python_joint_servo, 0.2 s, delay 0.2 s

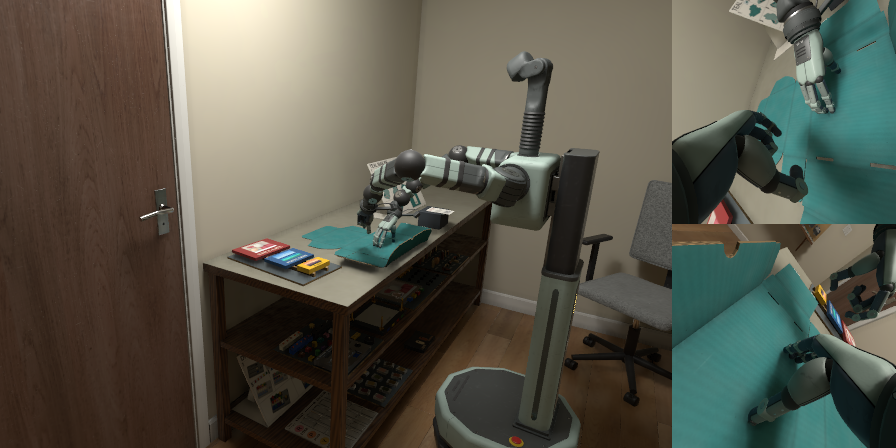R joints 96 13 48 72 12 -23 -93, 548 5 792, 2 2 -100, 18 98 3, 81, tips 12 -10 103, 17 88 105, 3 88 104, -10 90 102. L joints 109 40 53 94 26 -5 -78, 569 148 875, 3 -1 -100, -69 72 -3, 31, tips 12 -9 91, 13 -70 92, 5 -36 63, -8 -34 55. Torso joints 698. Base. Camera -232 1632 1413, 51 -81 -29, -84 -54 2
right.servo_j([1.671, 0.226, 0.842, 1.261, 0.203, -0.394, -1.616])
right.gripper.move(0.081)
right.move_thumb(0.012, -0.010, 0.103)
right.move_index(0.017, 0.088, 0.105)
right.move_middle(0.003, 0.088, 0.104)
right.move_ring(-0.010, 0.090, 0.102)
left.servo_j([1.897, 0.692, 0.925, 1.635, 0.450, -0.094, -1.363])
left.gripper.move(0.031)
left.move_thumb(0.012, -0.009, 0.091)
left.move_index(0.013, -0.070, 0.092)
left.move_middle(0.005, -0.036, 0.063)
left.move_ring(-0.008, -0.034, 0.055)
torso.move(0.698)
base.move(0.000, 0.000, 0.000)

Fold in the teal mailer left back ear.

right.servo_j([1.646, 0.212, 0.830, 1.236, 0.208, -0.404, -1.621])
right.gripper.move(0.080)
right.move_thumb(0.013, -0.009, 0.104)
right.move_middle(0.003, 0.089, 0.105)
left.servo_j([1.801, 0.666, 0.860, 1.383, 0.246, -0.367, -1.713])
left.move_index(0.012, -0.070, 0.092)
left.move_ring(-0.008, -0.034, 0.056)
torso.move(0.697)
